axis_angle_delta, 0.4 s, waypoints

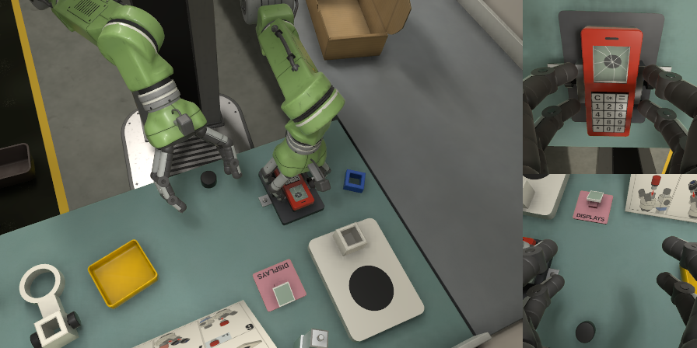R 517 -11 164, 66 23 -72, 33 -94 0, 90, tips 18 -53 146, 18 53 146, -18 53 146, -18 -53 146. L 494 167 47, 0 0 -100, 13 -99 0, 56, tips 18 36 146, 18 -36 147, -18 -36 147, -18 36 147. Base. Camera 843 -41 792, -45 18 -88, 29 96 5

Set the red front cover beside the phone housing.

right position: 0.0 0.0 0.0; gripper: 9.1; thumb: 0.0 0.0 0.0; index: 0.0 0.0 0.0; middle: 0.0 0.0 0.0; ring: 0.0 0.0 0.0
left position: -0.2 0.0 0.1; gripper: 5.6; thumb: 0.0 0.0 0.0; index: 0.0 -0.1 0.0; middle: 0.0 -0.1 0.0; ring: 0.0 0.1 0.0
base: 0.0 0.0 0.0
